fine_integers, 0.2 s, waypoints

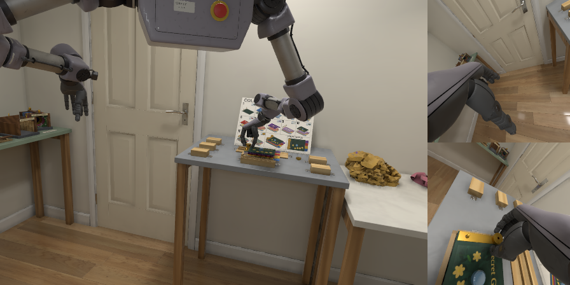R 417 -381 75, -1 -1 -100, 82 58 -1, 28, tips 15 25 124, 22 68 126, 5 68 126, -11 40 65, -27 38 58. L 291 342 216, 0 0 -100, -100 0 0, 96, tips 15 12 123, 26 -105 124, 5 -106 125, -16 -106 122, -40 -102 103. Base. Camera -815 146 400, 93 -26 -24, -26 -96 7
41664,-38124,7489,14462,27881,-260,2816,1462,2501,12438,2237,6827,12553,500,6806,12558,-1133,4010,6492,-2717,3809,5827,29116,34214,21591,22206,-22217,18,9600,1503,1198,12309,2592,-10543,12443,500,-10620,12530,-1611,-10633,12169,-3972,-10202,10318,0,0,0

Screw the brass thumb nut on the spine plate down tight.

41713,-38202,7689,6879,30606,-57,2824,1512,2465,12468,2246,6820,12555,500,6812,12555,-1133,3999,6560,-2717,3810,5905,29124,34247,21614,22214,-22221,6,9600,1500,1194,12310,2592,-10540,12445,500,-10616,12531,-1611,-10632,12169,-3972,-10201,10319,10,-4,1
